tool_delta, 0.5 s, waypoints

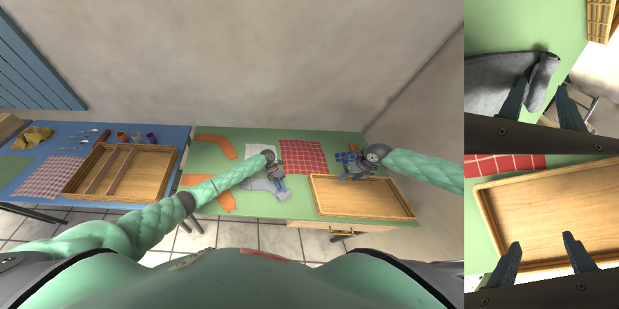R 589 706 385, 0 100 0, 100 0 0, 58. L 280 827 384, 42 64 -64, 36 -77 -53, 40. Base. Head 0 52. Camera 1668, 0 79 61, 100 1 0

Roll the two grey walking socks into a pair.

R500500500 L500487467512500500500 B500500500
